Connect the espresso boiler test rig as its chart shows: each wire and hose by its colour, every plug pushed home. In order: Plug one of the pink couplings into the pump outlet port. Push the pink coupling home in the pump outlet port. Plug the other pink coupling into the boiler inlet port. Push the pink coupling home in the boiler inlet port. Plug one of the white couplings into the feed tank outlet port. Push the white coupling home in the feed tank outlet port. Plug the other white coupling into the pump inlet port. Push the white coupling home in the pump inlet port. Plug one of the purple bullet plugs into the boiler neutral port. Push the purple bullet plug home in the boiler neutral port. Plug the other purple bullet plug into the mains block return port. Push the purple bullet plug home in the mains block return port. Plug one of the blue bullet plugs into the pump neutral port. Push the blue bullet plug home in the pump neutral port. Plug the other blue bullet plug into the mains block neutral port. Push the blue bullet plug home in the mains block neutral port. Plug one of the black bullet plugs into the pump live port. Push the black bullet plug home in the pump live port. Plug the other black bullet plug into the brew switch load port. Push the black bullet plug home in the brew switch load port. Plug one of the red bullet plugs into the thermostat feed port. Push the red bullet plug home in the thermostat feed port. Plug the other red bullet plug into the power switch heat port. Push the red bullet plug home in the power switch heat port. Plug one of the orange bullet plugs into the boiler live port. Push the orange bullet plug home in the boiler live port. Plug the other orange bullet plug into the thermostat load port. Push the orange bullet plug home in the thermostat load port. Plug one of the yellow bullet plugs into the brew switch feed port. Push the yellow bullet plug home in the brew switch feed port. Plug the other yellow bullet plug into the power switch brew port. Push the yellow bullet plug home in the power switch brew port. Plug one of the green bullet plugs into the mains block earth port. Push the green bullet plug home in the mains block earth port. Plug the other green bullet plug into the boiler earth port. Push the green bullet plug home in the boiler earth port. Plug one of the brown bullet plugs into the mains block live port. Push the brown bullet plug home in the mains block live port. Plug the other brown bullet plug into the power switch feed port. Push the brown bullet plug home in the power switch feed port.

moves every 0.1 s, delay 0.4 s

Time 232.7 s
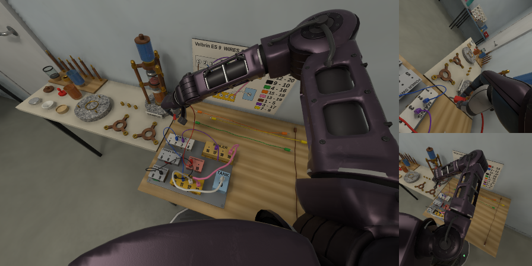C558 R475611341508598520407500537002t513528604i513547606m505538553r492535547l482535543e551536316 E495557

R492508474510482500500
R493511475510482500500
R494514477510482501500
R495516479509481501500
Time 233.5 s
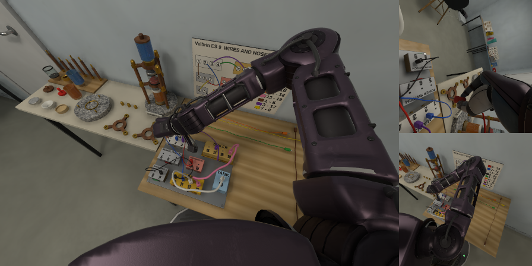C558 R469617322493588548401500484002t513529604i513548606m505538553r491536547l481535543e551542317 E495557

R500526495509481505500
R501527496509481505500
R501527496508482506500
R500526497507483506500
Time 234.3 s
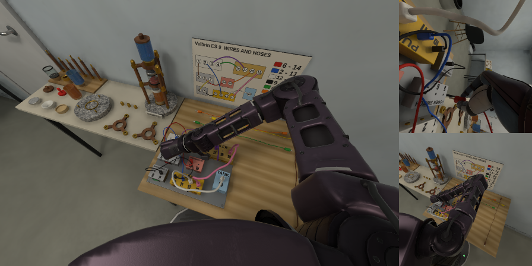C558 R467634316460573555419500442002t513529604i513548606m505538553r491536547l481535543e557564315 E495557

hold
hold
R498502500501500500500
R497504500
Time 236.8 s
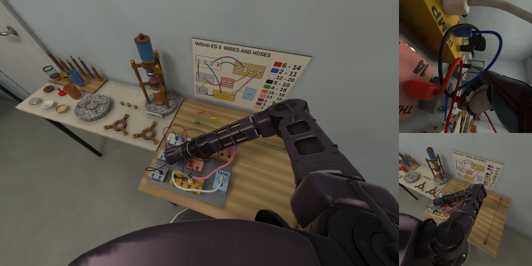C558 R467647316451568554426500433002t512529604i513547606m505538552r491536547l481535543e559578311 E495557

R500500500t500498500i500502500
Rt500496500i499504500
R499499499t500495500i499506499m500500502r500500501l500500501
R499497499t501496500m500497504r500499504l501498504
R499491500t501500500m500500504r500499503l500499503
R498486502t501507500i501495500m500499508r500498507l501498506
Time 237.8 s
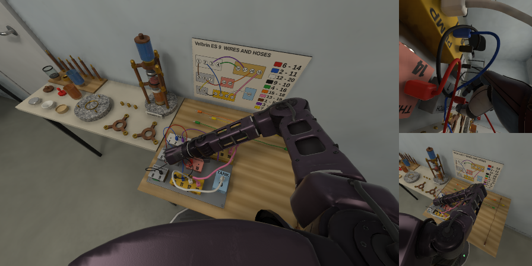C558 R467646316451568554426500433010t512523605i512555605m505536556r491535550l482533545e560577311 E495557

Rt500505500i501494500
Rt500506500i501494499
R499502500t500507499i501494498
R499504500t500508499i501493498
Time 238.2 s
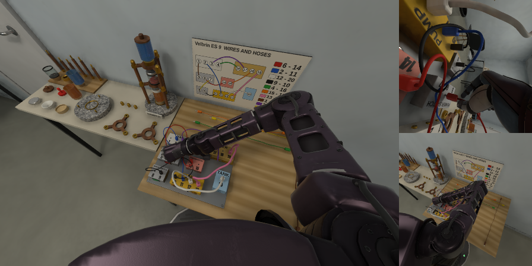C558 R467641316451568554426500433000t513531605i513549606m505536562r491533555l482532550e560573312 E495557

R499506500t501511496i502489496m500500499
R499507500t502518492i504480492m500500497r500500498l500501498
R500507500t504526489i505473487l501500498
R500508500m500500497r500500497l501500498
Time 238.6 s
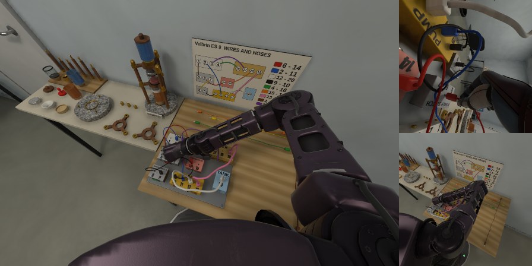C558 R467641316451568554426500433000t513534606i514546606m505537562r491533555l482532550e560573312 E495557

R500508500m500500497l501500498
R500509500r500500498
R501510501m500500497r500500498l500500498
R501511502r500500498l500500498
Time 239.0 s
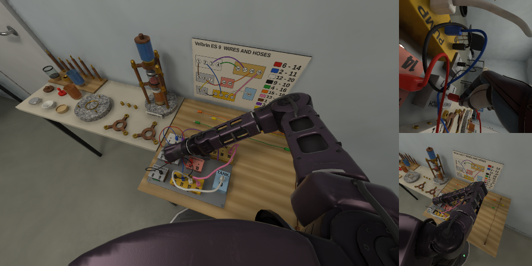C558 R467643317451568555426500433000t510536605i514546606m505537560r491534554l482533548e560575312 E495557

Rm500500497r500500498
Rr500501498l500501498
Rm500500498r500501498
Rm500500498
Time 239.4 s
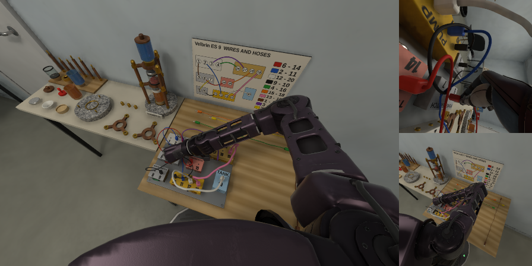C558 R467644317450568555426500433000t509538605i514546606m505537557r491533551l483533546e560576312 E495557

Rr500501498l500501499
R499505501m500500498
R498501500r500501499
R498499499t505520491i504477489m500500499
R498498499t504507496i502489495m500500502r500499503l500500501
R498498499t503493500i500503499m500499506r500499507l501499505
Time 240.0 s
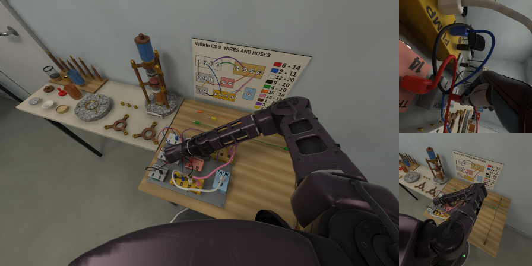C558 R467645317450567555426500433000t510538605i514546606m505538554r492535548l482534543e560577311 E495557

R499497499t502488500i498508499m500498507l500499504
R499496499t503487500i498510499m500499507
R500496499t503489500i498509500m500500504r500500502l500500501
R501495497t501496500i500504500l500500501
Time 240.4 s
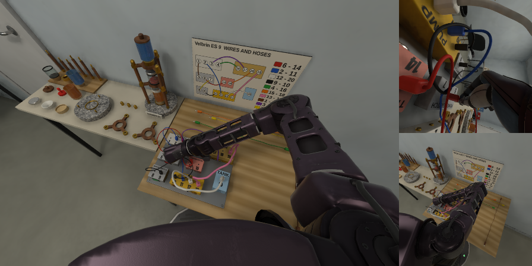C558 R467644316451568554426500433000t510536605i514545606m505537554r492534549l482534544e559576311 E495557

R505491493t500501500i500500501r500500501
R506490492l500500501
Rl501499502e508500497
R500498498i500499500e507508495
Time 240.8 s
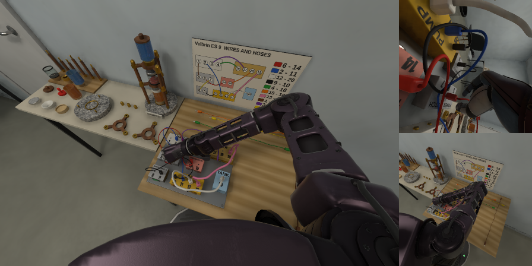C558 R467643316451568554426500433010t513523604i513555605m505536562r492534554l482533547e559575312 E495557

Re507512493
Re507512493
Re507512493
Re507513493
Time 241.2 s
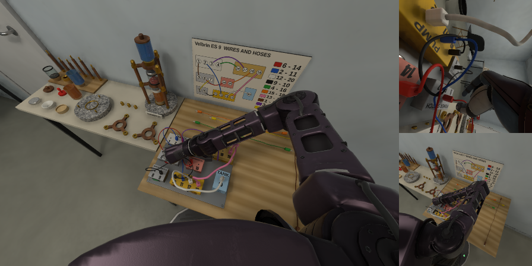C558 R469640314451568554426500433008t513525604i513554606m505536562r492534555l482533549e562573312 E495557

Re507513492
Re507514491
Re507517489
Re508520487
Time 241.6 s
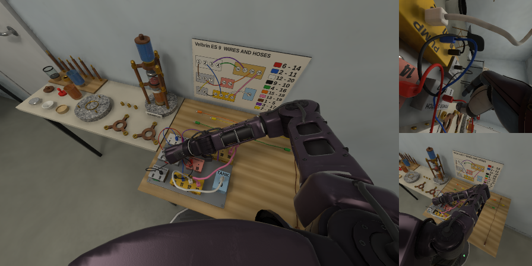C558 R469640314451568554426500433007t513525604i513554606m505536562r492534555l482532550e564577309 E495557

Re508523484
Re507526481
Re506529478
Re504532474
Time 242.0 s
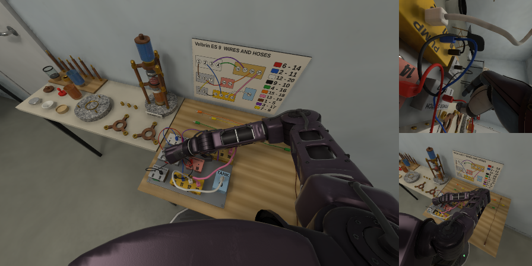C558 R469640314451568554426500433007t513525604i513554606m505536562r492534555l482532550e567583306 E495557

Re501534471
R500498498499500499500t500494500i500505500e499530473
R504493494496500496500e501516484
R508487490493500493500e503500498
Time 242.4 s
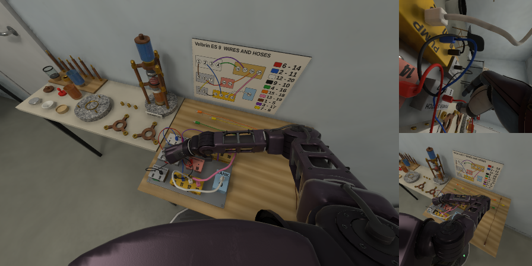C558 R468640314451568554426500433007t513525604i513554606m505536562r492534555l482532550e569592299 E495557

R508482490490501490500
R506480493487501489500
R503478495486500488500
R501478496486500487500
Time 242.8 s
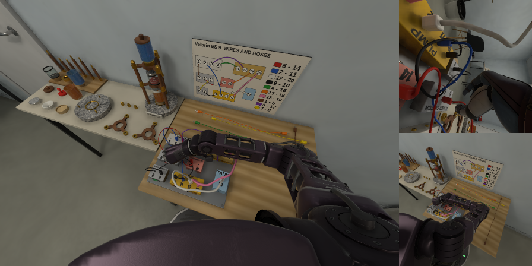C558 R469639313452570552426500433013t513522604i513557606m505536562r492534555l482532550e569603290 E495557

R501477497486500487500
R500477498486500487500
R501477498486500488500
R502476499488501489500
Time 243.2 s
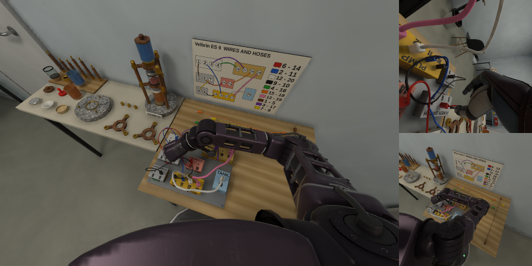C558 R473631310465585539426500433016t513520604i513559606m505536562r492534555l482532550e568598295 E495557

R506471502493507494500
R513469508499513499500
R524473515503517502500
R533479522505519503500
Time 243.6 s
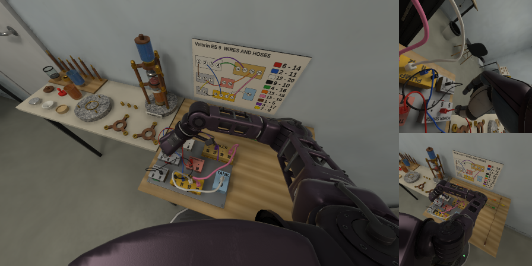C558 R474623308480595523426500433016t513520604i513559606m505536562r492534555l482532550e563591303 E495557

R539487526505520502500
R541492528505521502500
R541495527505520502500
R541497527505520501500
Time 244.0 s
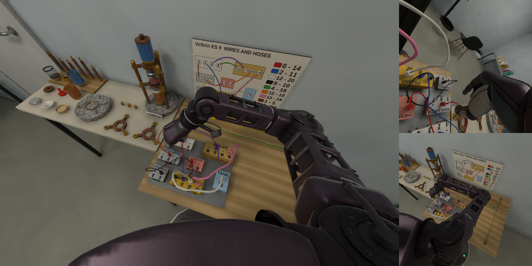C558 R481612312485596524415500447016t513520604i513559606m505536562r492534555l482532550e567585305 E495557

R541498527505520501500
R541499528506521500500
R541499528506520500500
R541499528506520500500
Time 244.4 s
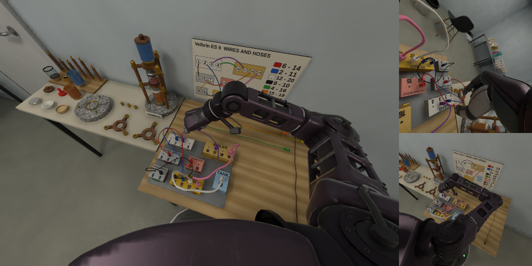C558 R497609324490594534404500472016t513520604i513559606m505536562r492534555l482532550e582582298 E495557

R541500528505520500500
R541500527505521499500
R542500526506521498500
R542500525506521498500
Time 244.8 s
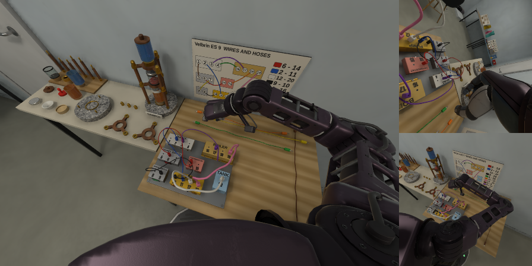C558 R513609335499591542400500498016t513520604i513559606m505536562r492534555l482532550e593579290 E495557

R543500524505520498500
R544500523505520498500
R544500521505520497500
R546500519505521497500
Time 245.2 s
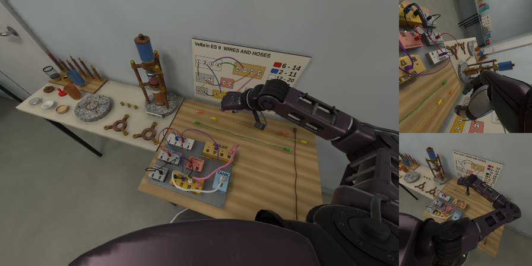C558 R530609346512588546403500525016t513520604i513559606m505536562r492534555l482532550e599576283 E495557

R547499516505521496500
R548500511505521496500
R548500504505520496500
R549504498504520496500
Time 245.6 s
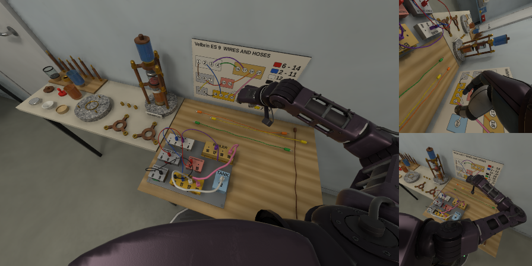C558 R547609355527585546413500550016t513520604i513559606m505536562r492534555l482532550e603574278 E495557

R548510494504521495500
R544518493503521495500
R540526493503521495500
R537532495503520495500
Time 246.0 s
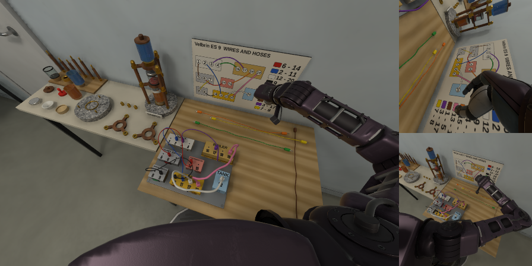C558 R567609358543580542430500572016t513520604i513559606m505536562r492534555l482532550e606573273 E495557

R533537495502520495500e496514499
R530540496502520495500e492519503
R527542496501521494500e488524506
R525543497501520494500
